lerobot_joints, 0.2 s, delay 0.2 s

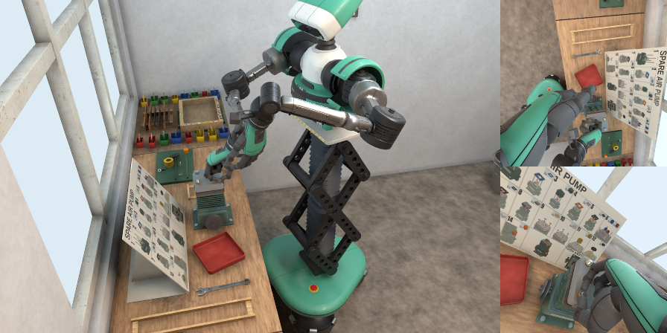R joints 75 -3 -88 76 37 -98 103, 486 108 194, 0 1 -100, 90 -44 0, 2, tips 18 34 106, 21 57 108, 6 45 63, -10 43 56, -22 41 51. L joints 95 71 -72 90 -69 91 -49, 501 301 450, 32 -85 -42, 8 -41 91, 10, tips 69 -88 87, 29 -109 120, 5 -116 127, -18 -110 121, -41 -93 104. Torso joints 381. Base. Camera 838 1257 1057, -31 -77 -56, -91 40 -4
{"right_j1.pos": 74.6, "right_j2.pos": -3.0, "right_j3.pos": -87.9, "right_j4.pos": 76.0, "right_j5.pos": 37.5, "right_j6.pos": -97.7, "right_j7.pos": 103.0, "right_grip.pos": 2, "right_thumb_x.pos": 18.3, "right_thumb_y.pos": 33.9, "right_thumb_z.pos": 106.3, "right_index_x.pos": 20.8, "right_index_y.pos": 57.1, "right_index_z.pos": 108.1, "right_middle_x.pos": 6.2, "right_middle_y.pos": 44.8, "right_middle_z.pos": 63.3, "right_ring_x.pos": -10.1, "right_ring_y.pos": 42.8, "right_ring_z.pos": 55.6, "right_little_x.pos": -21.8, "right_little_y.pos": 41.4, "right_little_z.pos": 51.1, "left_j1.pos": 94.6, "left_j2.pos": 71.3, "left_j3.pos": -71.5, "left_j4.pos": 89.6, "left_j5.pos": -69.0, "left_j6.pos": 90.8, "left_j7.pos": -49.1, "left_grip.pos": 10, "left_thumb_x.pos": 68.9, "left_thumb_y.pos": -87.9, "left_thumb_z.pos": 86.9, "left_index_x.pos": 28.9, "left_index_y.pos": -109.4, "left_index_z.pos": 120.0, "left_middle_x.pos": 5.4, "left_middle_y.pos": -116.3, "left_middle_z.pos": 127.2, "left_ring_x.pos": -18.3, "left_ring_y.pos": -109.6, "left_ring_z.pos": 121.4, "left_little_x.pos": -41.5, "left_little_y.pos": -93.0, "left_little_z.pos": 104.4, "t1.pos": 381.4, "forward.pos": 0.0, "left.pos": 0.0, "turn_left.pos": 0.0}

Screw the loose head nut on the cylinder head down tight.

{"right_j1.pos": 76.2, "right_j2.pos": 2.6, "right_j3.pos": -89.9, "right_j4.pos": 82.8, "right_j5.pos": 38.5, "right_j6.pos": -89.3, "right_j7.pos": 93.7, "right_grip.pos": 2, "right_thumb_x.pos": 18.4, "right_thumb_y.pos": 32.9, "right_thumb_z.pos": 106.3, "right_index_x.pos": 20.8, "right_index_y.pos": 58.1, "right_index_z.pos": 108.1, "right_middle_x.pos": 6.2, "right_middle_y.pos": 44.8, "right_middle_z.pos": 63.3, "right_ring_x.pos": -10.0, "right_ring_y.pos": 42.1, "right_ring_z.pos": 55.6, "right_little_x.pos": -21.2, "right_little_y.pos": 40.8, "right_little_z.pos": 51.8, "left_j1.pos": 94.7, "left_j2.pos": 71.3, "left_j3.pos": -71.5, "left_j4.pos": 89.7, "left_j5.pos": -69.0, "left_j6.pos": 90.8, "left_j7.pos": -49.0, "left_grip.pos": 10, "left_thumb_x.pos": 68.3, "left_thumb_y.pos": -87.2, "left_thumb_z.pos": 86.9, "left_index_x.pos": 28.8, "left_index_y.pos": -109.6, "left_index_z.pos": 120.0, "left_middle_x.pos": 5.4, "left_middle_y.pos": -116.5, "left_middle_z.pos": 127.2, "left_ring_x.pos": -18.3, "left_ring_y.pos": -109.8, "left_ring_z.pos": 121.3, "left_little_x.pos": -41.3, "left_little_y.pos": -92.6, "left_little_z.pos": 104.5, "t1.pos": 381.5, "forward.pos": -0.1, "left.pos": -0.1, "turn_left.pos": 0.0}
